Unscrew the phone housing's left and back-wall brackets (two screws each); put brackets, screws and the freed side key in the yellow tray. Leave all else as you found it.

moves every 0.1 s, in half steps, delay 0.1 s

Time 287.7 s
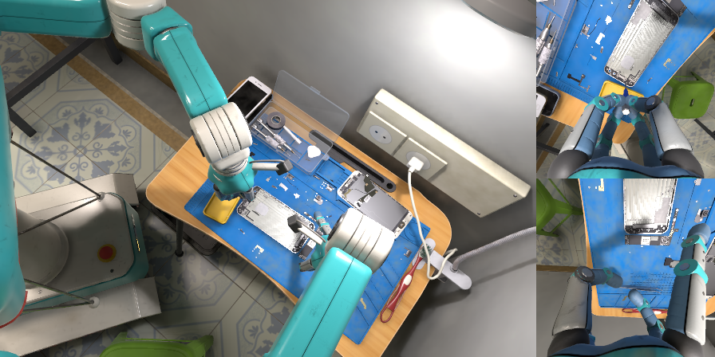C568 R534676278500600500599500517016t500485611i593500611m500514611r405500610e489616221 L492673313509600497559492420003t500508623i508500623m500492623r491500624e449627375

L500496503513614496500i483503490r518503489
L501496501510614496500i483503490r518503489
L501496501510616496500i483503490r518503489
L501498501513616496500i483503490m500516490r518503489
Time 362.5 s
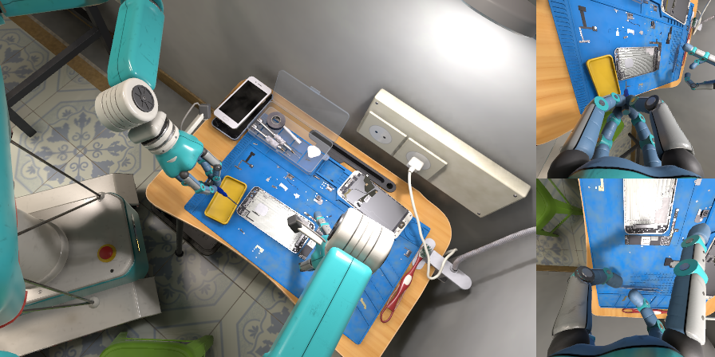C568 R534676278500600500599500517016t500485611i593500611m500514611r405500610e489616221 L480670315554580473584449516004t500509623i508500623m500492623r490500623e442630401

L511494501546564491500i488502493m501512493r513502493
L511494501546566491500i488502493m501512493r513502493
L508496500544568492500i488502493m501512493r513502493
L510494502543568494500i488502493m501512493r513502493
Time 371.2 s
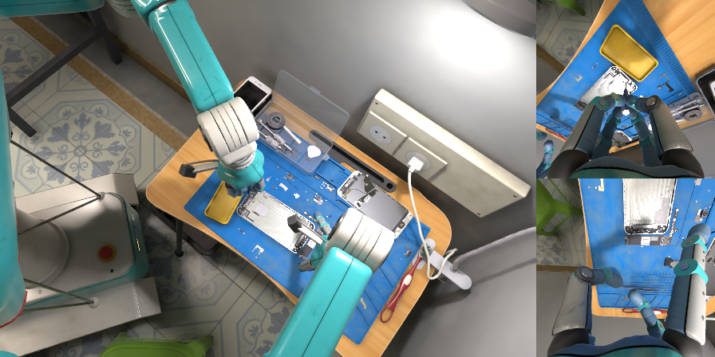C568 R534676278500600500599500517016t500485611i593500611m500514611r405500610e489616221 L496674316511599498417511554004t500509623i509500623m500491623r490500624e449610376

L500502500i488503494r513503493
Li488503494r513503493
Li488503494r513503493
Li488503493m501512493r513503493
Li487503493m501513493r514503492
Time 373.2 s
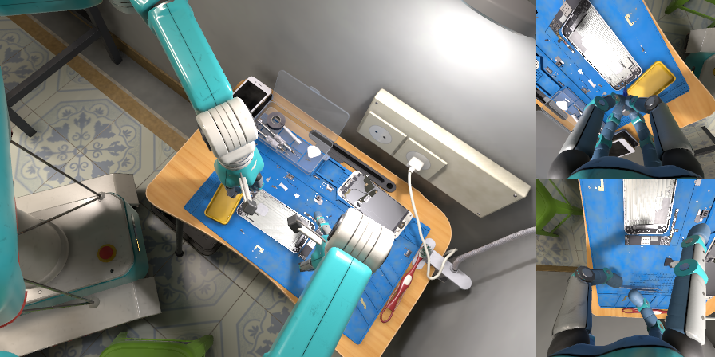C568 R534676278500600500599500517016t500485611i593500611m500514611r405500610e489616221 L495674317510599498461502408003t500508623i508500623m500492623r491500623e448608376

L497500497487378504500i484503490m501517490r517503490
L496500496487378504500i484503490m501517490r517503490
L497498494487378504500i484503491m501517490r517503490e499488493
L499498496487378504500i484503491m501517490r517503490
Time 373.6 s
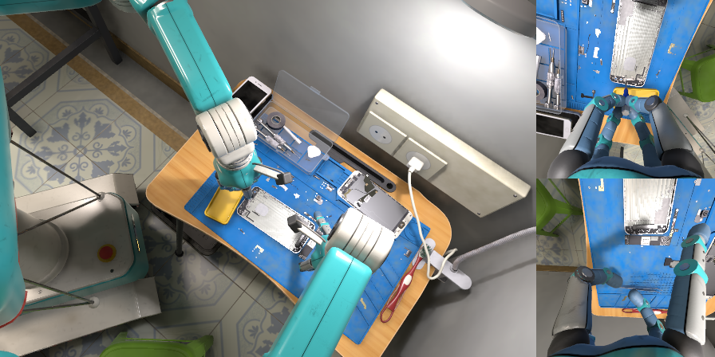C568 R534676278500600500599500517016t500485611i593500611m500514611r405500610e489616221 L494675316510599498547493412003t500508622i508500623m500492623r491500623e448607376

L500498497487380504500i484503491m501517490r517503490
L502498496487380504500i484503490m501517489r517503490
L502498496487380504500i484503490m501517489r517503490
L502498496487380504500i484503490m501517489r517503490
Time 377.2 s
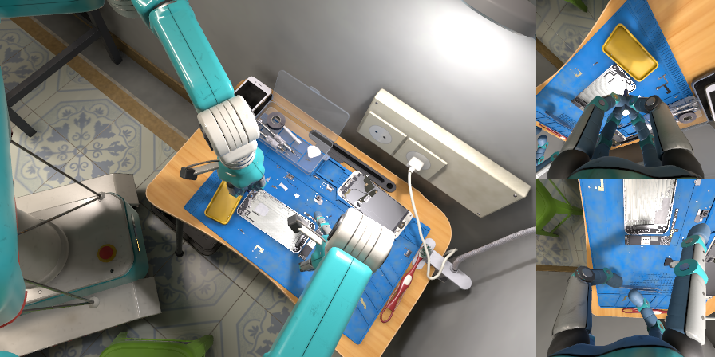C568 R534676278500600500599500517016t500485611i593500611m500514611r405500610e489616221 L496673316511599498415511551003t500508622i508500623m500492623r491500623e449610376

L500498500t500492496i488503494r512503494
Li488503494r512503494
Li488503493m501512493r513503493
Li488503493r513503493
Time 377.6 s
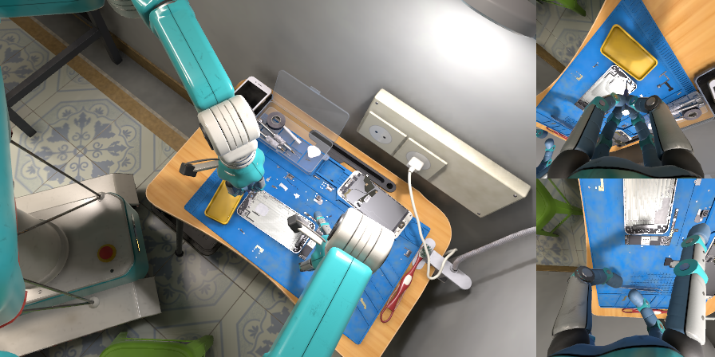C568 R534676278500600500599500517016t500485611i593500611m500514611r405500610e489616221 L496673316511599497416511554004t500509623i509500623m500491624r490500624e449610376

L499498499i488503493r513503493
L500500497i488503493m501512493r513503493
L500504497i488503493m501512493r513503493
L500506500i488503493m501512493r513503493
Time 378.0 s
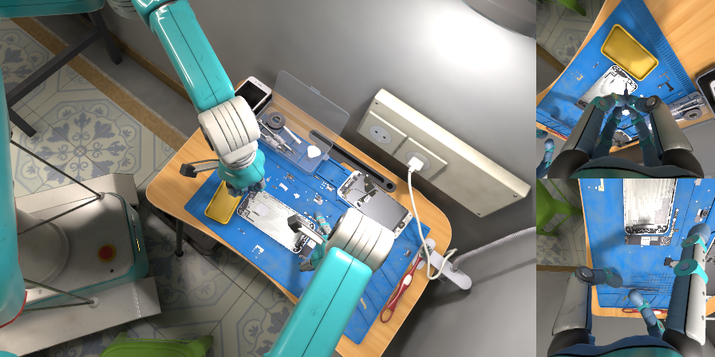C568 R534676278500600500599500517016t500485611i593500611m500514611r405500610e489616221 L496673316511599497416511554004t500509623i508500623m500491623r490500624e449610376

L500504500i488503493m501512493r513503493
Li488503493m501512493r513503493
Li488503493m501512493r513503493
Lt500491495i487503493m501514492r514503492
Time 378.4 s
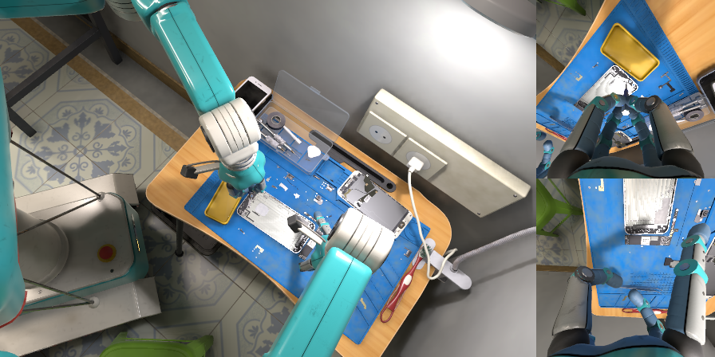C568 R534676278500600500599500517016t500485611i593500611m500514611r405500610e489616221 L496674316511599497416511554003t500508623i508500623m500492623r490500624e449611376

Lt500490494i485503491m501516490r516503491
Lt500489493i484503490m501517489r517503489
Li484503490m501517489r517503489
Lt500489494i484503490m501517489r517503490
Lt500490494i484503490r517503490
L497500500499482501500i484503490r517503490
L499500501494436503500i484503490r517503490
L498500504490398501500i484503491r517503491e500494500
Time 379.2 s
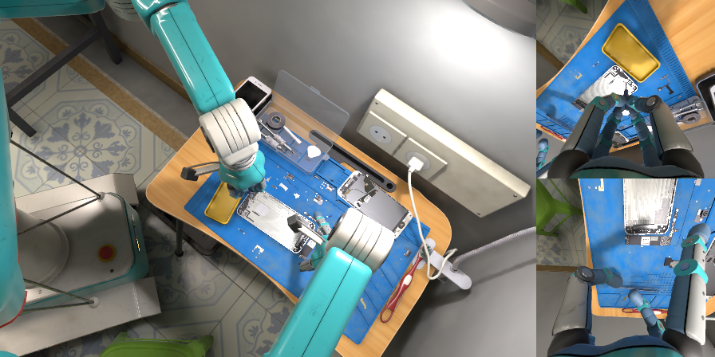C568 R534676278500600500599500517016t500485611i593500611m500514611r405500610e489616221 L496674316511599498411511544003t500508622i508500623m500492623r491500623e449611376

L497500503489382502500i484503491r517503491
L496500504487378504500i484503491m501516490r517503490
L497500503487378504500i484503490m501516490r517503490
L496500501487378504500i484503490m501516490r517503490
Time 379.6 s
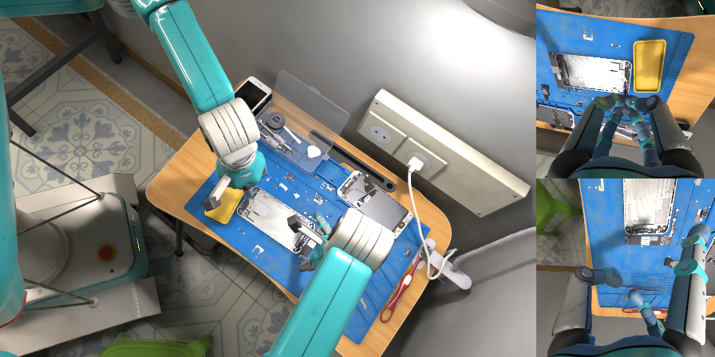C568 R534676278500600500599500517016t500485611i593500611m500514611r405500610e489616221 L496674317511599498408509461003t500508622i508500623m500492623r491500624e449610376

L494500500487378504500t500489494i484503490m501516490r517503490e500492497
L494500500487378504500i484503491m501516490r517503490
L497500500489378502500i484503491r517503490
L497500500489378502500i484503491r517503490
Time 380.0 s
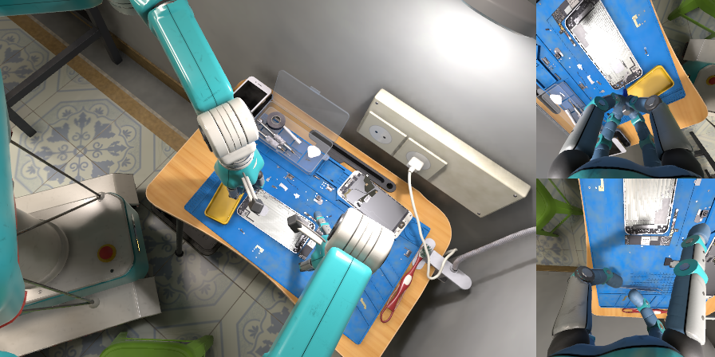C568 R534676278500600500599500517016t500485611i593500611m500514611r405500610e489616221 L495674317510599498472501404003t500509623i508500623m500492623r491500624e448608376

L496500498487378504500i484503490r517503490
L497500497487378504500i484503490r517503490
L499500496487378504500i484503490r517503490
L499500496487378504500i484503491r517503490
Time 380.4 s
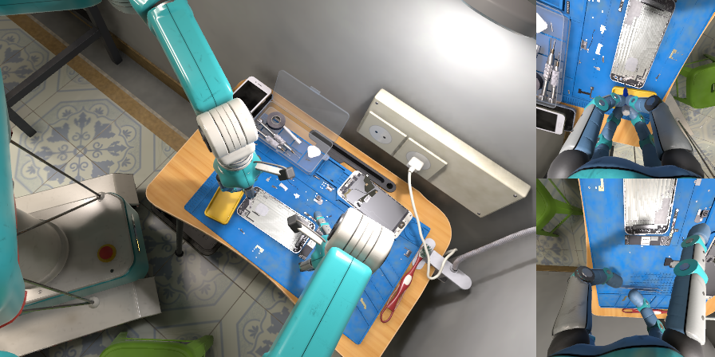C568 R534676278500600500599500517016t500485611i593500611m500514611r405500610e489616221 L494674316509600498557493418003t500508623i508500623m500492623r490500624e448608375

L499500496487378504500i484503491r517503490
L502500496489378502500i484503491r517503490e499490493
L502500496489378502500i484503491r517503490
L503500497487378504500i484503491r517503490
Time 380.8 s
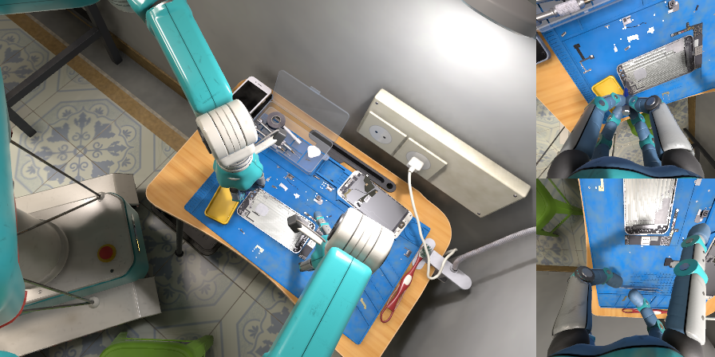C568 R534676278500600500599500517016t500485611i593500611m500514611r405500610e489616221 L494674315510599497599490493003t500508623i508500623m500492623r491500624e448606374

L501500499487378504500i484503491r517503490
L503500500487378504500i484503491r517503490
L504500499487380504500i484503490r517503489
L504496499489398502500i484503490r517503490
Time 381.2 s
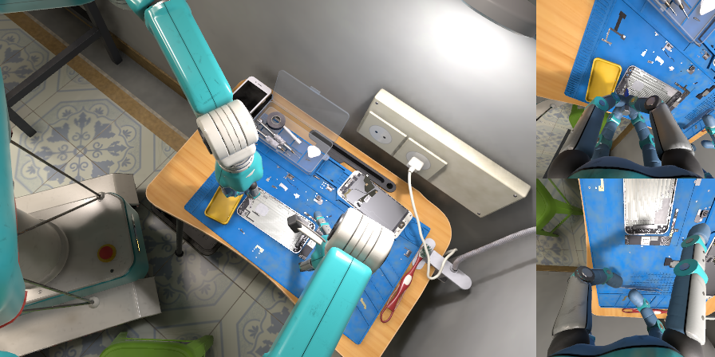C568 R534676278500600500599500517016t500485611i593500611m500514611r405500610e489616221 L495674315510599497568495573003t500508623i508500623m500492623r491500623e448604374

L500490500494442503500i484503490r517503490
L497486500500498500500t500491495i486503492m500514492r515503491e499488496
L497488500506558497500t500492496i489503494m500511494r512503493
L494494500510598496500t500492495i489503494r512503493
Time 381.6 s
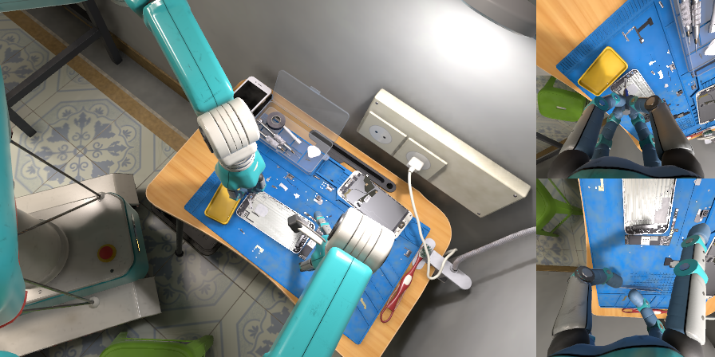C568 R534676278500600500599500517016t500485611i593500611m500514611r405500610e489616221 L495673315511599497547498588003t500509623i508500623m500492623r490500623e448602373

L496500501511612498500t500491495i488503493m500512493r514503493
L496498501513614496500t500490494i486503492m500514492r515503491
L496496501513616496500t500489494i484503491m500516491r517503491
L497496503513616496500i484503490m500517490r518503489
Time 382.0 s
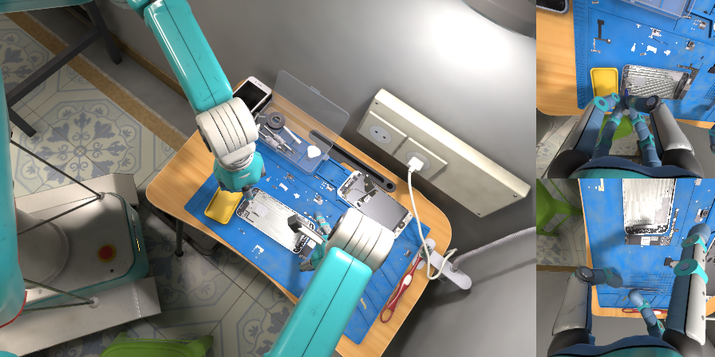C568 R534676278500600500599500517016t500485611i593500611m500514611r405500610e489616221 L494673315510599497596491526003t500508623i508500623m500491623r490500624e448604374

L498498504511616498500i484503491r518503490
L497498503511616498500i484503490r517503489
L498498504512614495500t500489493i484503490r517503489
L498496504512614495500i484503490r517503489
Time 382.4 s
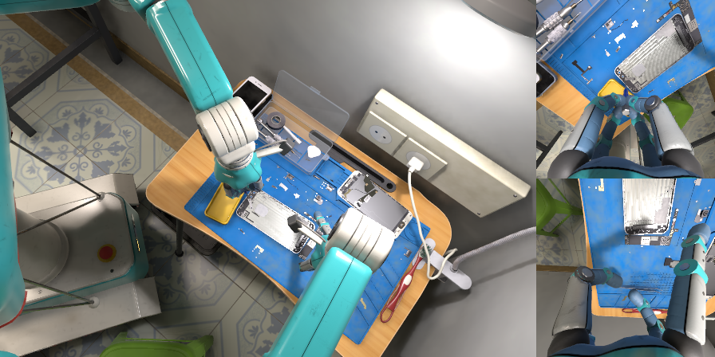C568 R534676278500600500599500517016t500485611i593500611m500514611r405500610e489616221 L494673316509600498582491444003t500508623i508500623m500492623r491500623e448606375

L500496503511616498500i484503490r517503490
L501498501513616496500t500490494i484503490r517503490e500502500
L501498501513616496500i484503490r517503490
L503496503513616496500i484503491r517503490
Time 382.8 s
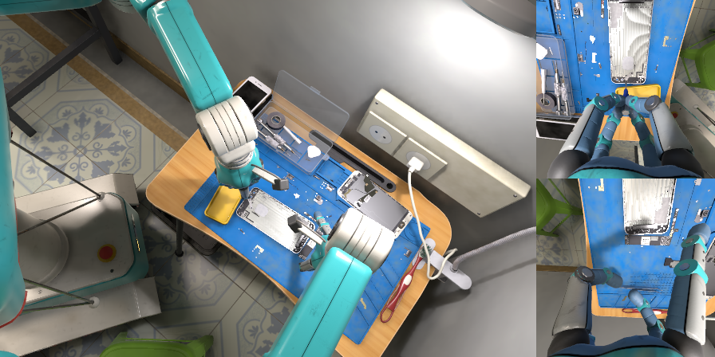C568 R534676278500600500599500517016t500485611i593500611m500514611r405500610e489616221 L494673317510599498512497401003t500508622i508500623m500492623r491500623e448607376

L501496501511616498500t500489494i484503491r517503490
L503496500511616498500i484503491r517503490
L503496500513614496500i484503490r517503490
L501498499513616496500i484503490r517503490
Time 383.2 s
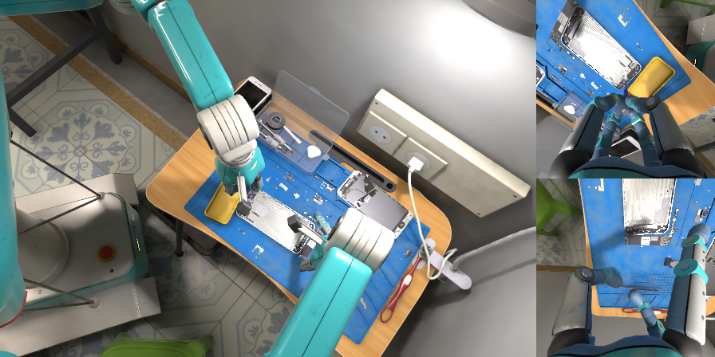C568 R534676278500600500599500517016t500485611i593500611m500514611r405500610e489616221 L495673317510599499433506426003t500508623i508500623m500492623r491500623e448609376

L503498497511616498500i484503490r517503490
L503496497511616498500i484503491r517503490
L502496496513616496500i484503491r517503490
L500496497510606496500i484503490r517503490e500500500
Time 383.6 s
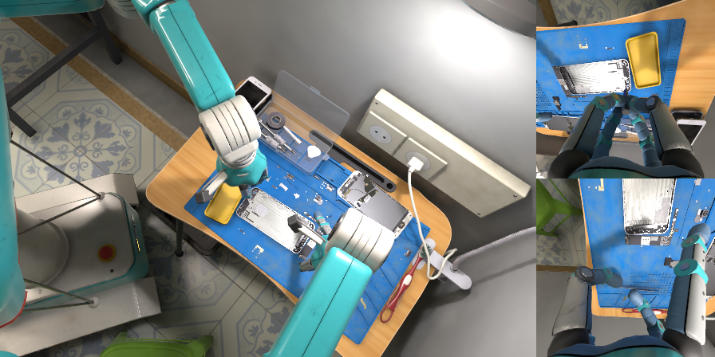C568 R534676278500600500599500517016t500485611i593500611m500514611r405500610e489616221 L496673317511599498401511502003t500508623i508500623m500492623r491500623e449610376

L500498497509582498500i484503490r517503490
L499496499506556497500i484503490r517503490
Lt500492495i488503493m500512493r513503493
L500496500500508500500t500492496i488503494r512503494
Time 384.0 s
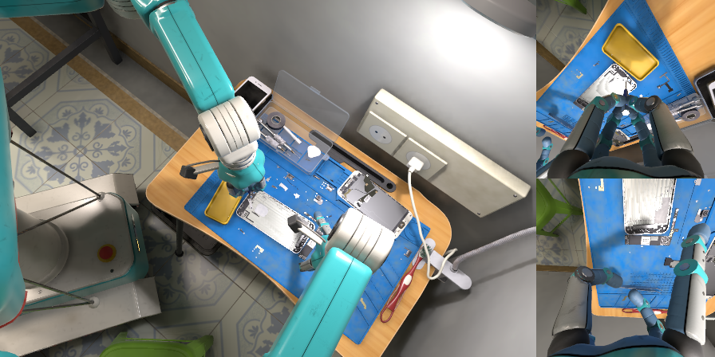C568 R534676278500600500599500517016t500485611i593500611m500514611r405500610e489616221 L496673316512599498416511553003t500508623i508500623m500492623r490500623e449610376

Li488503493r512503493
L499498499i488503493r513503493
Lt500492495i488503493r513503493
Li488503493r513503493
L497498500i488503493r513503493
